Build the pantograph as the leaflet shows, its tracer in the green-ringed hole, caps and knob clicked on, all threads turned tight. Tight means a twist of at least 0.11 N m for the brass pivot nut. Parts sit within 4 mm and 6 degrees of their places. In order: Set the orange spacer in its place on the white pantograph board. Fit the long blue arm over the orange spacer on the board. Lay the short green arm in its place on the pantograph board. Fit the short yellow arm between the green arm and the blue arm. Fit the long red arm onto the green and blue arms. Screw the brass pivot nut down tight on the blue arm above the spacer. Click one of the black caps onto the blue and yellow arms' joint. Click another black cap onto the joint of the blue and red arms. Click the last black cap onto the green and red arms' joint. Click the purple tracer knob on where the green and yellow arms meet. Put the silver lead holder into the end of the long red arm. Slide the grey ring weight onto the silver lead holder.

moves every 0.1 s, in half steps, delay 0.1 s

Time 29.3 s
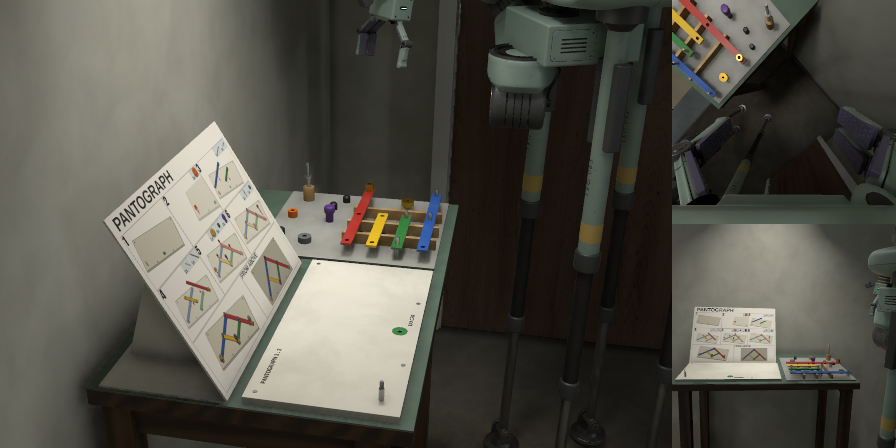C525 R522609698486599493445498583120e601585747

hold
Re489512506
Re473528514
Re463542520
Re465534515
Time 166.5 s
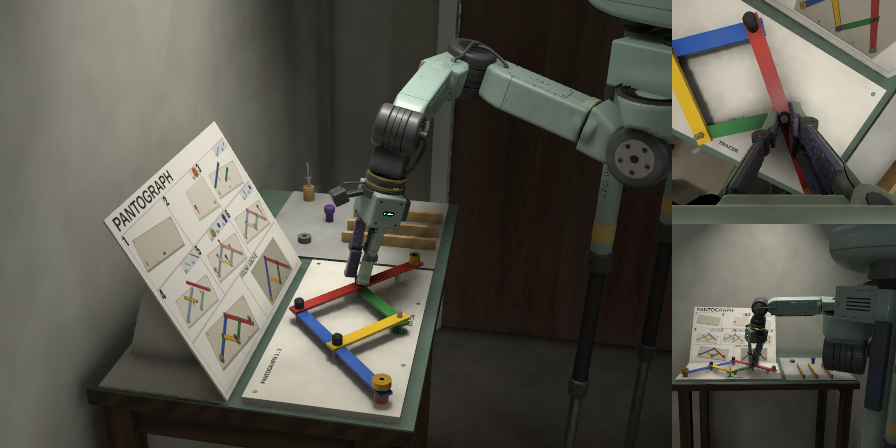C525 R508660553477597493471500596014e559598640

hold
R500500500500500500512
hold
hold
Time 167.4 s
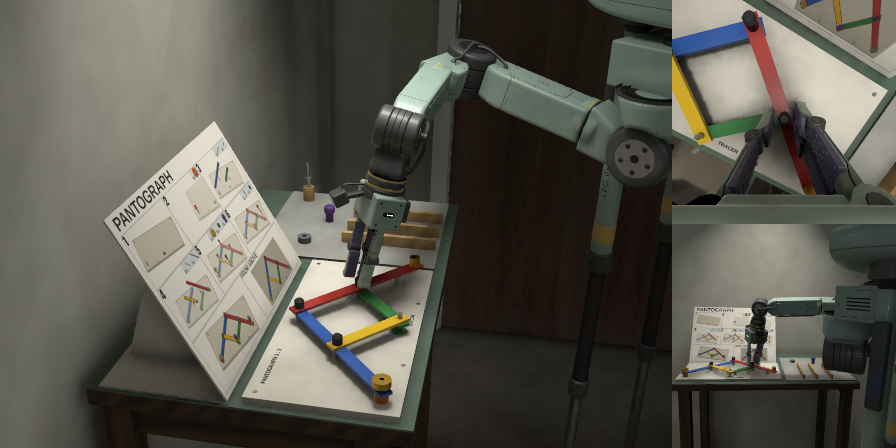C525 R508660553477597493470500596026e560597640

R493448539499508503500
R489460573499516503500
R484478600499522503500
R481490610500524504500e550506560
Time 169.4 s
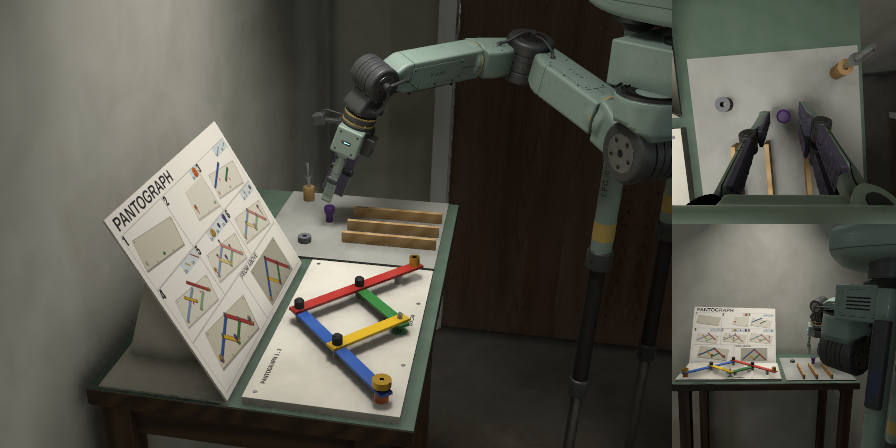C525 R495656633467594510529500596036e594600671

R500518500
R500536500
R500544500
R499538498
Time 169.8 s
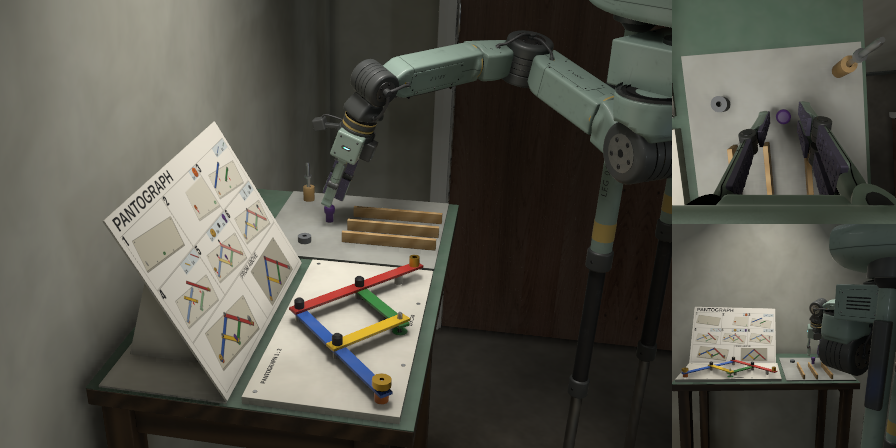C525 R495660633467594510529499596036e594601671

R500522500
hold
hold
hold
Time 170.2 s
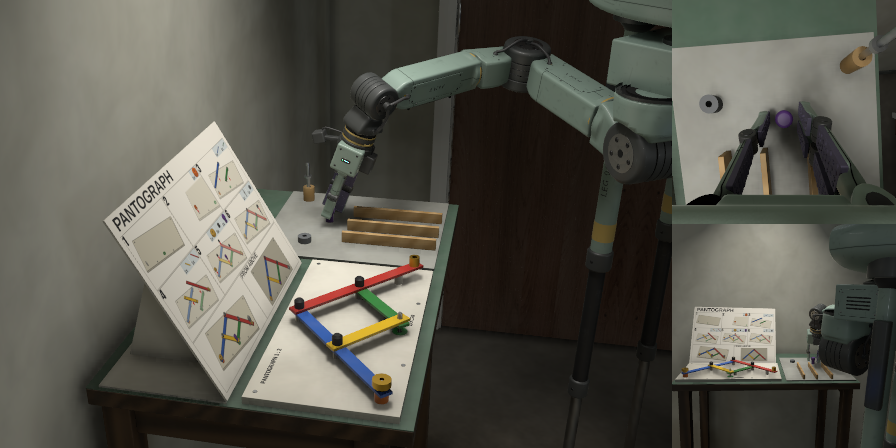C525 R495665633467594510529500596036e594604671

R500500500498500501464
hold
R500500500500500500500
hold
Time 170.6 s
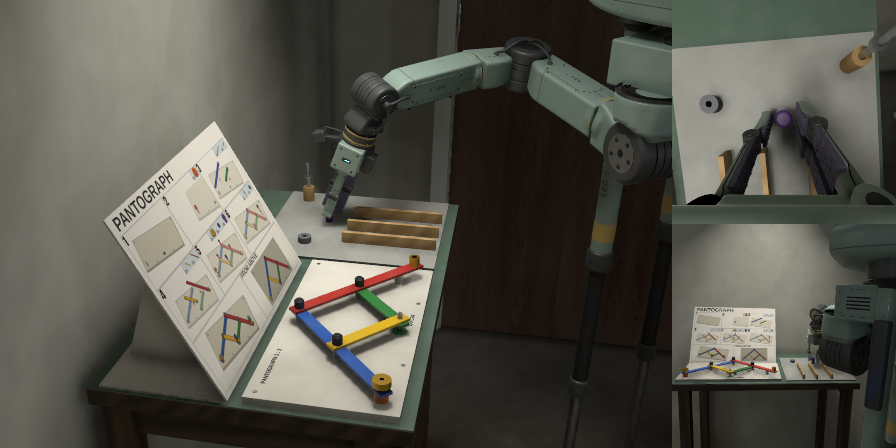C525 R495665633467594510529500596021e594604672

hold
hold
hold
hold
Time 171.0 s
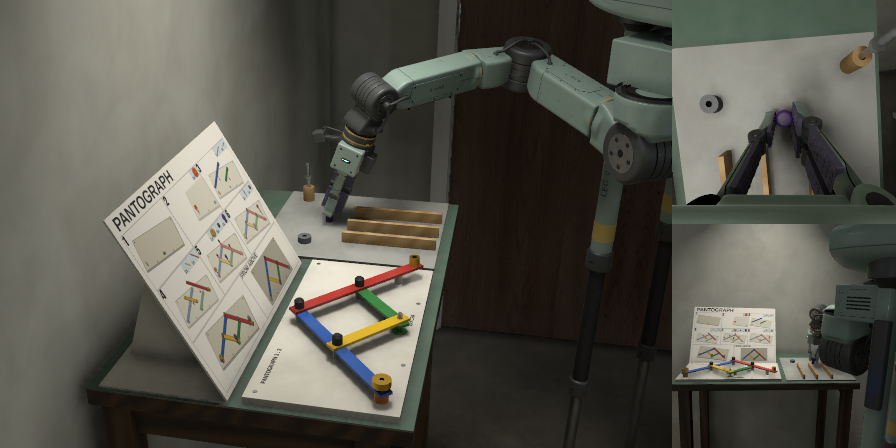C525 R495665633467594510529500596020e594604671

hold
hold
R501476497
R504452492500498500500
R510438469500492500500
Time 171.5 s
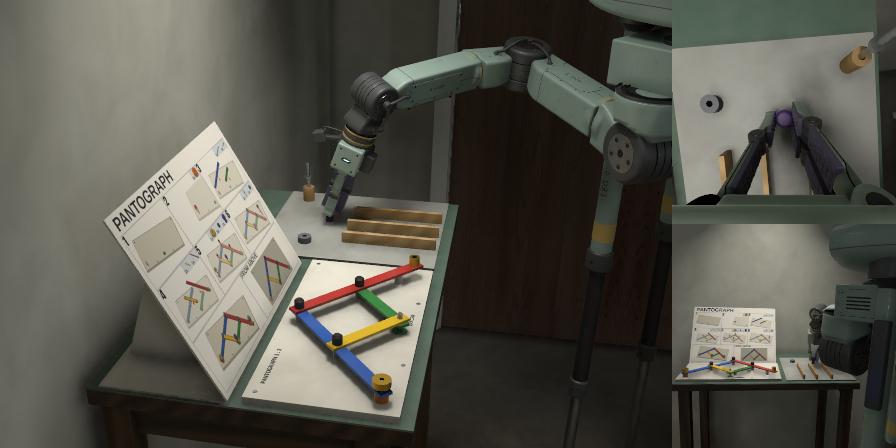C525 R495663632467594510529500596020e594603671

R514440441500486500500
R520458416500482500500
R525478401500478500500
R528492393500476500500
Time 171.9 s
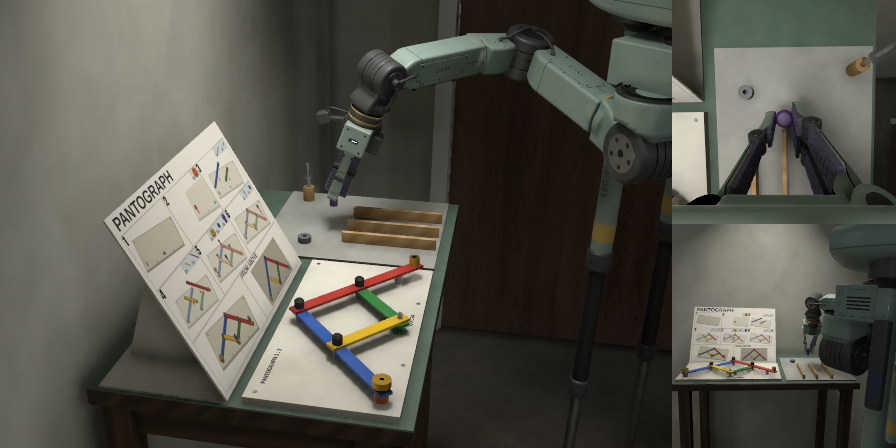C525 R498652622466594507521500598020e593597669

R528494391500476500500
R528494391499476498500
R528492393497476499500
R529492395498476501500
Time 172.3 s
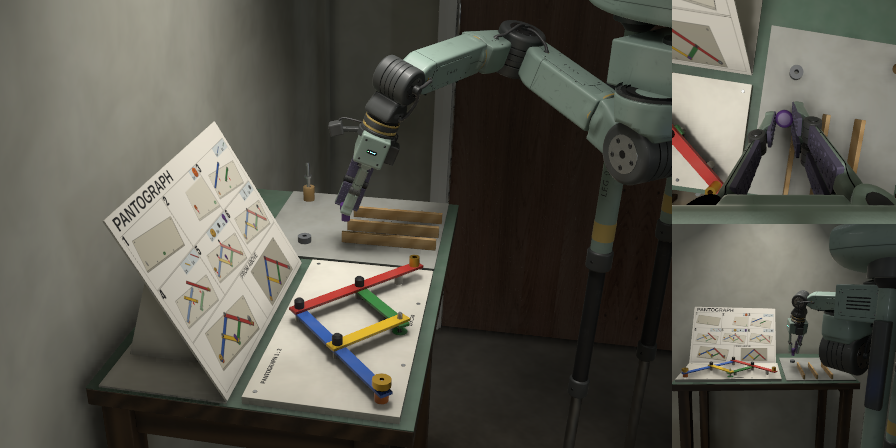C525 R505650597465594501502499600020e585594663

R528492393500476500500
R527492396500476500500
R526492394499476498500
R529492395497476499500e451500454
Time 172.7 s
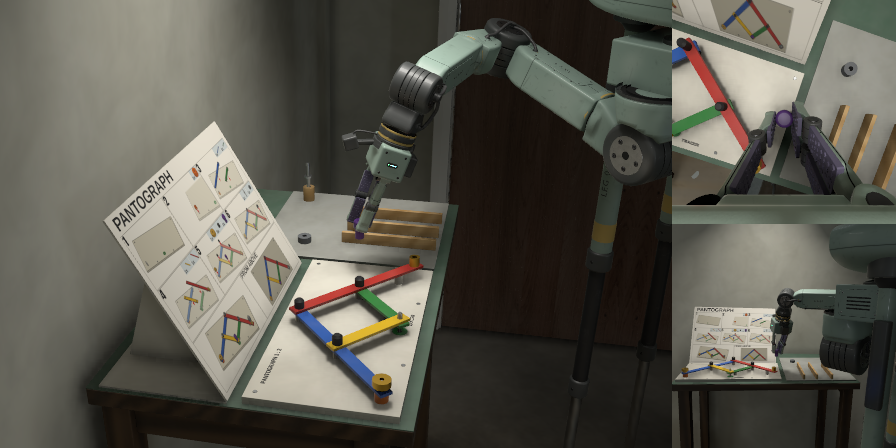C525 R510648578465594496487499599020e578592657

R528492393498476501500e449500449
R529492395498476501500
R526492394500476500500
R528492393500476500500
